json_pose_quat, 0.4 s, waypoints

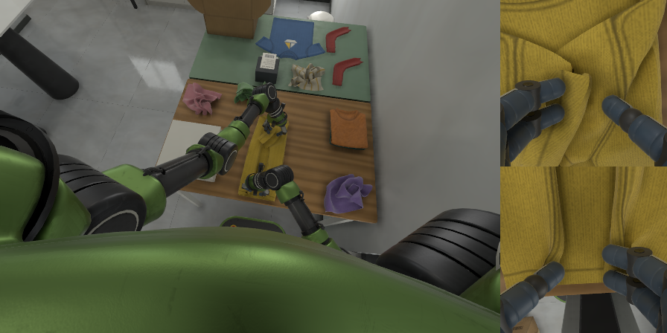R 298 15 33, 0 0 -100, 0 -100 0, 30, tips 0 -24 146, 12 23 147, -12 23 147. L 602 -32 33, 0 1 -100, -35 -94 -1, 29, tips 0 24 145, 12 -23 147, -12 -23 146. Base. Camera 88 8 871, 35 5 -93, 15 -99 0
{"right": {"position": [0.298, 0.015, 0.033], "rotation": [0.001, -1.000, 0.001, 0.000], "gripper": 0.030, "thumb": [0.000, -0.024, 0.146], "index": [0.012, 0.023, 0.147], "middle": [-0.012, 0.023, 0.147]}, "left": {"position": [0.602, -0.032, 0.033], "rotation": [0.003, -0.984, 0.176, 0.000], "gripper": 0.029, "thumb": [0.000, 0.024, 0.145], "index": [0.012, -0.023, 0.147], "middle": [-0.012, -0.023, 0.146]}, "base": [0.000, 0.000, 0.000]}

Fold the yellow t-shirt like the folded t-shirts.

{"right": {"position": [0.300, 0.010, 0.093], "rotation": [-0.001, -1.000, 0.001, 0.000], "gripper": 0.031}, "left": {"position": [0.598, -0.040, 0.094], "rotation": [0.002, -0.984, 0.176, 0.000], "index": [0.012, -0.023, 0.146]}}
